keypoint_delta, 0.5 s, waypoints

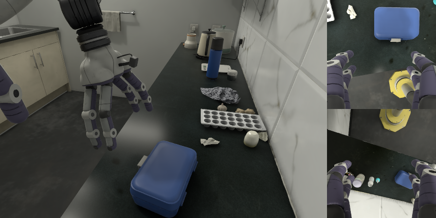R -220 144 109, 0 100 0, -9 0 100, 202, tips 29 -117 235, 29 116 235, -29 116 235, -29 -116 235. L -113 363 516, 29 95 -13, -39 -1 -92, 199, tips 29 114 235, 29 -110 236, -29 -109 236, -29 110 235. Camera 493, 1 52 86, 100 -3 0

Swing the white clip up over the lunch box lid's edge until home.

R500500501500499499500500499 L513430525469510511469508521t500503499i500493499m500492499r500507499
